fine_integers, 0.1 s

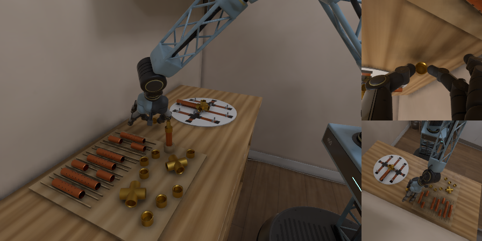R 822 -59 44, 25 -51 -83, 96 26 13, 23, tips 0 -25 176, 30 94 177, 0 22 178, -30 94 177. Base. Camera 498 631 437, 25 -85 -47, -96 -29 1
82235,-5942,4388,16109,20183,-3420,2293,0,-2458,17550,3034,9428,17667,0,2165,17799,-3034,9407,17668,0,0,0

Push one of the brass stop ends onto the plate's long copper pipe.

82244,-5933,3972,16101,20180,-3431,810,0,-1840,17341,3034,9429,17629,0,1206,17471,-3034,9339,17716,9,0,-4
